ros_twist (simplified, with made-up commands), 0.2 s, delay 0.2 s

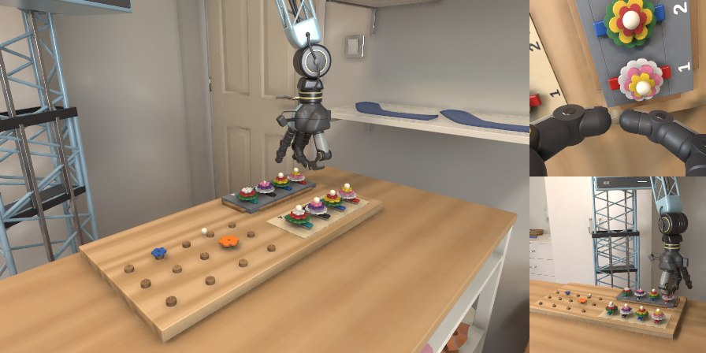R 731 166 81, 1 0 -100, -72 70 -1, 7, tips 0 -18 157, 30 110 169, 0 12 160, -30 111 168. Camera 895 -757 373, -28 90 -32, 95 30 -1

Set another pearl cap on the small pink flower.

twist: {linear: {x: -0.145, y: -0.173, z: 0.032}, angular: {x: 0.00, y: 0.01, z: 0.44}}
gripper: {position: 0.000}
thumb: {thumb_x: 0.000, thumb_y: 0.000, thumb_z: 0.000}
index: {index_x: 0.000, index_y: 0.000, index_z: 0.000}
middle: {middle_x: 0.000, middle_y: 0.000, middle_z: 0.000}
ring: {ring_x: 0.000, ring_y: 0.000, ring_z: 0.000}
